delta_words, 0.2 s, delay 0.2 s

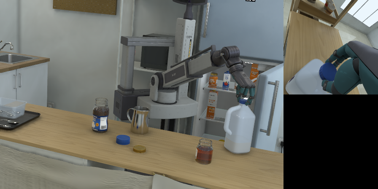R 505 430 1671, 0 100 1, 57 0 -82, 33, tips 12 21 121, 26 69 123, 5 69 123, -8 29 64, -17 31 57. Camera 670, 2 25 97, 100 -8 0

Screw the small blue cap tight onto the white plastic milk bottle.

R right 1 down 9 cw 32 close 15t507539484i496479494m500480492r500500498l501500501
